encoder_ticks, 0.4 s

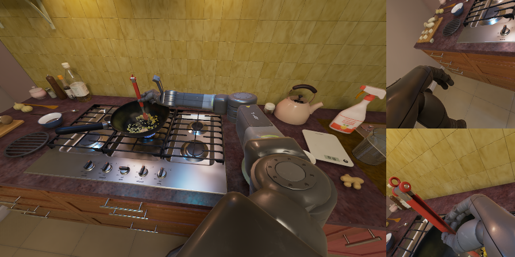R joints 74 54 -82 74 29 -19 136, 709 -336 187, 67 64 -37, 68 -73 -5, 6, tips 16 35 124, 24 56 125, 6 57 124, -10 43 56, -22 42 51. L joints 90 79 -75 133 70 -80 55, 385 293 223, 0 0 -100, -100 0 0, 68, tips 15 -5 125, 24 -88 125, 7 -89 126, -10 -41 66, -22 -39 59. Torso joints 380. Base. Head -46 42. Camera 52 -60 569, 52 -53 -67, -72 -70 0
2891,2658,1109,2893,2381,1828,3593,6,16,35,124,24,56,125,6,57,124,-10,43,56,-22,42,51,3076,2943,1197,3563,2848,1143,2677,68,15,-5,125,24,-88,125,7,-89,126,-10,-41,66,-22,-39,59,380,0,0,2048,1526,2525

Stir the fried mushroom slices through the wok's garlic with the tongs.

2863,2796,1116,3020,2358,1844,3626,0,18,50,119,22,49,122,6,50,121,-10,43,56,-21,42,51,3077,2943,1197,3562,2850,1142,2676,68,15,-6,125,24,-88,125,7,-90,126,-10,-41,66,-22,-39,59,379,0,0,2048,1526,2525
